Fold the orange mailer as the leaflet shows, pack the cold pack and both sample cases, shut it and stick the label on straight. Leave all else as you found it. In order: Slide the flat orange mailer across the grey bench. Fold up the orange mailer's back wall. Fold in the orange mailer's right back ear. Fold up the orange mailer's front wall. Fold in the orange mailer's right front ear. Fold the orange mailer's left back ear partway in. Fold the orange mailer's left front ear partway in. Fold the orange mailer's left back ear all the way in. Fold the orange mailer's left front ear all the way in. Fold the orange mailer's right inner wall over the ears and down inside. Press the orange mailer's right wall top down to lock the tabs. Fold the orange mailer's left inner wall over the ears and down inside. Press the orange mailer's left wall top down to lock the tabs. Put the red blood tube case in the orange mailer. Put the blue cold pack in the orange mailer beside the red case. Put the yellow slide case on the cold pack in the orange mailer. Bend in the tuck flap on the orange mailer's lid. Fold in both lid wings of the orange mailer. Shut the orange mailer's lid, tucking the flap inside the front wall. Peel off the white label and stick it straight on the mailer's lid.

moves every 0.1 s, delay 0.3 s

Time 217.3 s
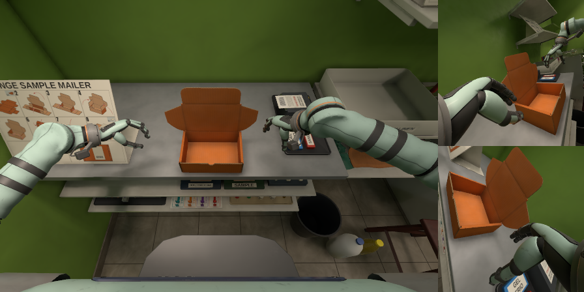C555 R541623345500600500449500586076t512495605i517584605m503584606e613579281 L437619341567574498456537418022t513478605i518444605m504443605e378593255 E500554

hold
L501499499
Rt501496499i500505498m500502499
Rt501487495i500514493m500510496
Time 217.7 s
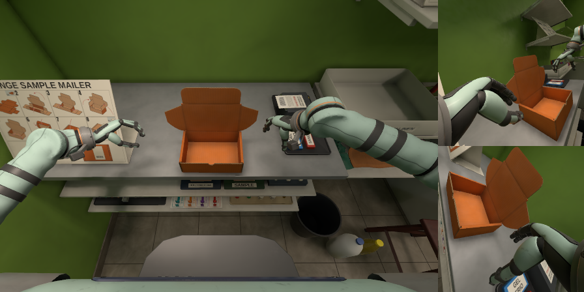C555 R541623345500600500449500586076t512495605i517584605m503584606e613579282 L436618340571571500463537415022t513478605i518444605m504443605e377594251 E500554

Rt499480491i500521489m500519491
Rt499479487i500521487m500521489
Ri500514490
Rt501493493m500510493
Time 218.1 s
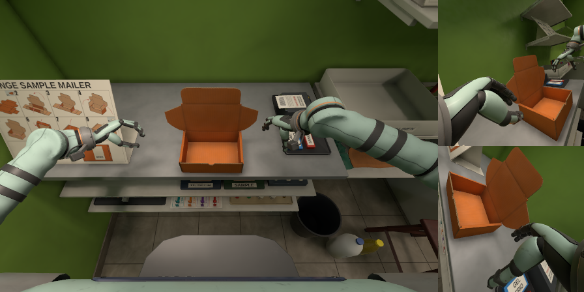C555 R541623345500600500449500586081t513488602i518592602m503589603e613579282 L436618340571571500463538415022t513478605i518444605m504443605e377594251 E500554

Rt501497496
hold
R504499502500502500500t500500499m500499500
R518501514501509498500t500504503i500497502m500497502
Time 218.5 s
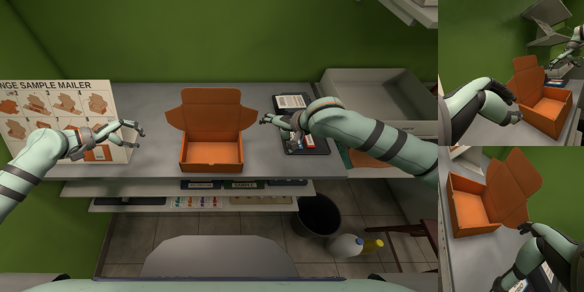C555 R541623345500600500449500586081t513470591i518610590m503609592e613579281 L436618340571571500463537415022t513478605i518444605m504443605e377594251 E500554

R531502526502516496500t500501502i500498502m500499502
R537503531502519495500t500504503i500497502m500499500
R537504531501519495500t500499499i500501500m500501500
R537503531501519495500t500499499i500501500
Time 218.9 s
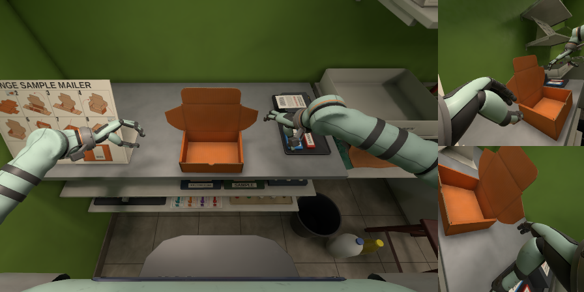C555 R547624350502600500458501591081t513471591i518609591m503608592e613579282 L436618340571571500463538415022t513478605i518444605m504443605e377594251 E500554

R536503530502519495500
R531507525502517495500i500499500
R523512519502512496500m500499500
R513519510501507497500
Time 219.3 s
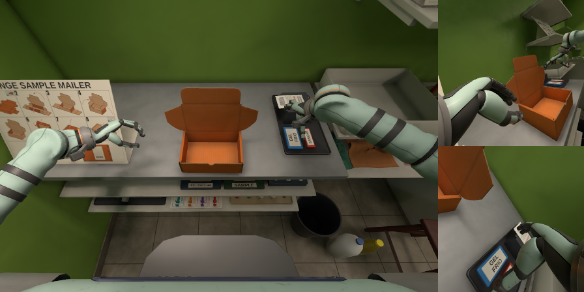C555 R563626364509600500485502599081t513471591i518609591m503609593e611578284 L436618340571571500463537415022t513478605i518444605m504443605e377594251 E500554

R505522503
R501513500
R501503499501500500500
hold
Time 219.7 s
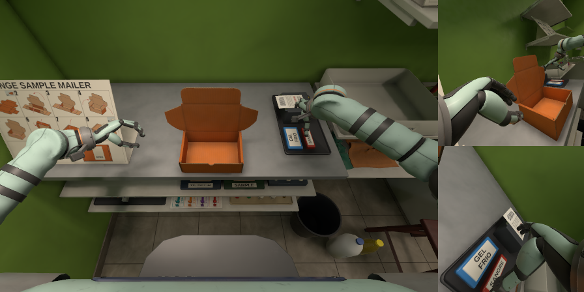C555 R571633371514599499501501600081t513471591i518608591m503608593e607581287 L436618340571571500463537415022t513478605i518444605m504443605e377594251 E500554

hold
R499513499500499500500
R499528500500498500500
R499531500
